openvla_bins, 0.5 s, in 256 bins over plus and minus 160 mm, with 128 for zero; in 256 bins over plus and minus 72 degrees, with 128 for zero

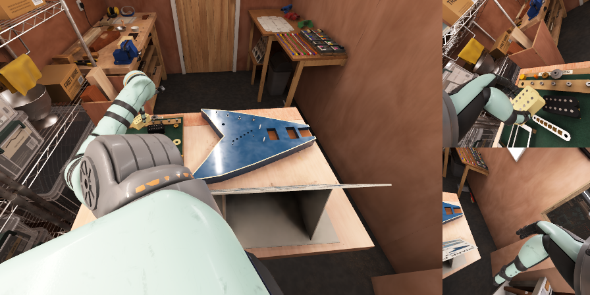R 285 -74 104, 0 66 75, 87 -38 33, 81, tips 13 -10 103, 18 89 104, 3 90 105. L -327 -118 749, -1 66 75, 85 40 -34, 33, tips 13 -14 104, 20 -59 105, 5 -59 105. Base. Head 60 49. Camera 604, 0 -66 -75

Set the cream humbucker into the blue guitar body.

128 128 128 128 128 128 255 128 128 128 128 128 128 128 128 128 201 127 127 128 152 156 56 128 128 128 128 128 128 128 128 128 128 128 128 128 128
